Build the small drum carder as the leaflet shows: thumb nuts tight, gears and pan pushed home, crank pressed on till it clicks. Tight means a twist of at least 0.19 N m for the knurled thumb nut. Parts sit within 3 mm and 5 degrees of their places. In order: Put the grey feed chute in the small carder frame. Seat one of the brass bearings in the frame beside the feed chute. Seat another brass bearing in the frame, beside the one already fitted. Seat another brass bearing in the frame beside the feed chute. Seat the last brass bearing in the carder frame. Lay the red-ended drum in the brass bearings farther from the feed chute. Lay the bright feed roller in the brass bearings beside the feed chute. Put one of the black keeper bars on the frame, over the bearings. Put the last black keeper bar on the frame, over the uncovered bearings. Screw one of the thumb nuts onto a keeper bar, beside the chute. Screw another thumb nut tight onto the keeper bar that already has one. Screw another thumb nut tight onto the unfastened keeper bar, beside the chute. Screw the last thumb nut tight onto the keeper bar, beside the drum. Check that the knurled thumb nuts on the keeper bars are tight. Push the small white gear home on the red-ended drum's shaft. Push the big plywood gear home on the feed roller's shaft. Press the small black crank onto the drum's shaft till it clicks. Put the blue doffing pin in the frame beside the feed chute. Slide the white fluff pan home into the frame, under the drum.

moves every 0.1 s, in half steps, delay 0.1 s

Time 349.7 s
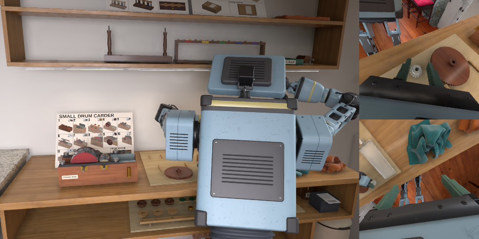C514 R624598614500600500600500491110e692562581 L534650607461564434414500551041e486587625

L500528498e508510501
L500526498
L500516500
L500506502
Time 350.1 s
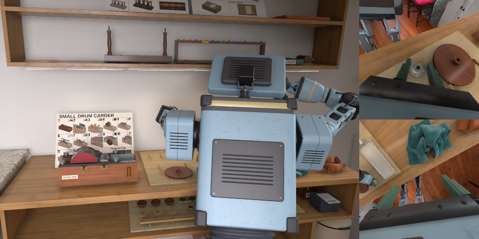C514 R624598614500600500600500491110e692562581 L534654607461564434414500551041e487590625

hold
hold
L500500500500500500460
hold
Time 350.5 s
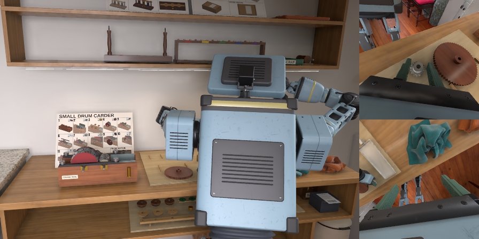C514 R624598614500600500600500491110e692562581 L534656607461564434414500551041e488590625

hold
hold
hold
hold
L500484500
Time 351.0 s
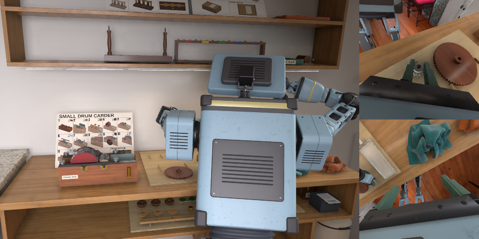C514 R624598614500600500600500491110e692562581 L534656607461564434414500551024e488590625

L500466500
L502452500
L500448500
L500454500500500500500
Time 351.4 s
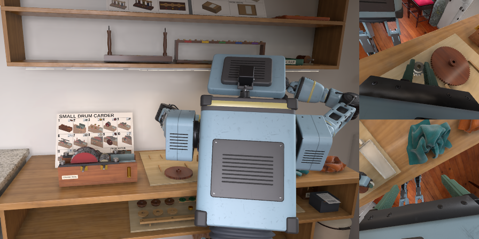C514 R624598614500600500600500491110e692562581 L534648607461564434414500551023e486587625

L500468500
L500482500
hold
hold
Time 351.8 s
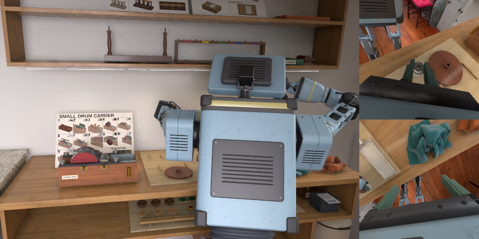C514 R624598614500600500600500491110e692562581 L534642607461564434414500551023e485583625

hold
B500499500
B501495499
B503489499
B505483498
B507478498
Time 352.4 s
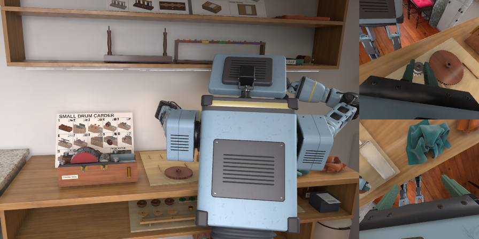C514 R626598614500600501600500491110e694562581 L536642607461564434414500551023e487583625

B508473497
B508470497
B509467497
B510466497
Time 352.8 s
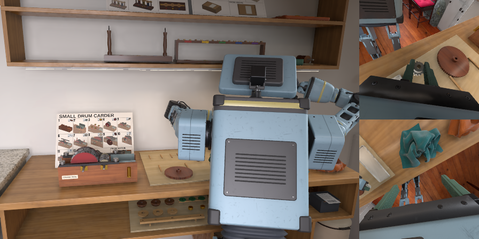C514 R639598616500600500599500490110e706562582 L548642610460564434414500552023e500583628

B510465496
B509465496
B509466496
B509468497
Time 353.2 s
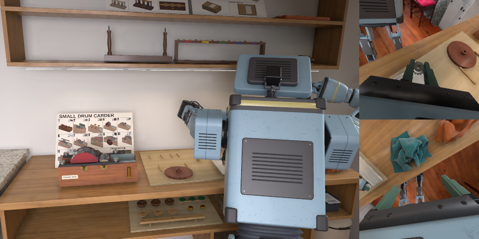C514 R654598618500600500599500489110e723562583 L563642613460564435415500552023e517583632

B508471497
B507475497
B506479498
B504485499
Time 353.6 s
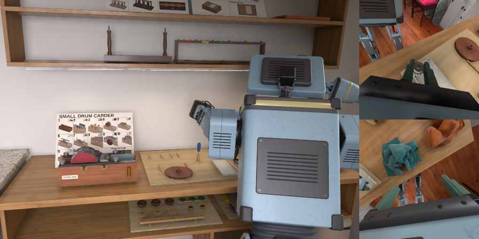C514 R670598619500600500599500488110e736562584 L579642615459564435415500553023e531583634

B503491499
B501496499
hold
hold
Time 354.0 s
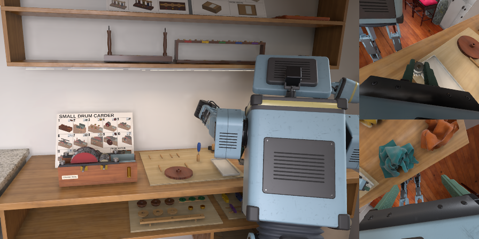C514 R675598620500600500599500487110e741562584 L584642616459564435416500554023e536583635

hold
hold
L494502501507496497500
L479504503514492492500
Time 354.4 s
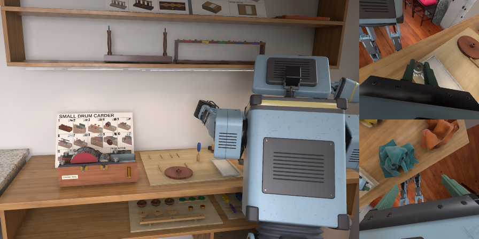C514 R675598619500600500599500487110e741562584 L584642616459564435416500554023e536583635

L455506504523488486500
L430506504529482483500
L406506504536480482500
L390504503538478482500e348480407
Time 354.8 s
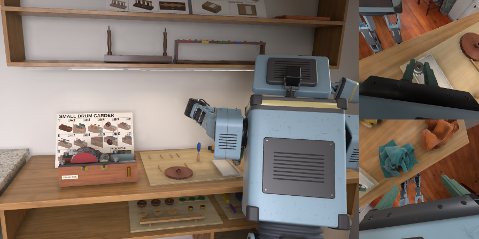C514 R675598620500600500599500487110e741562584 L575643617471577444411500545023e519580630

L387502499537480484500
L389498497537482486500
L389496495534482490500
L388494491532484493500
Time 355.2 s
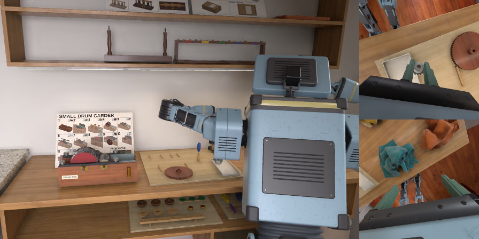C514 R675598620500600500599500487110e741562584 L551644617489593466405501531023e487578606

L387492486529486495500
L383488484527486495500
L382484478525486496500
L381480471523488498500e492564332
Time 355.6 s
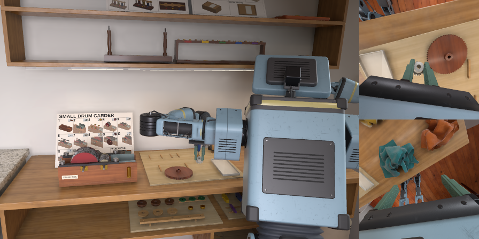C514 R675598620500600500599500487110e741562584 L526642614498599487402501520023e470588569

L384480466519490497500e513562352
L386480464516490499500e522536364
L387478460516490501500e527500377
Re500500500 L388474454514492500500e533480390
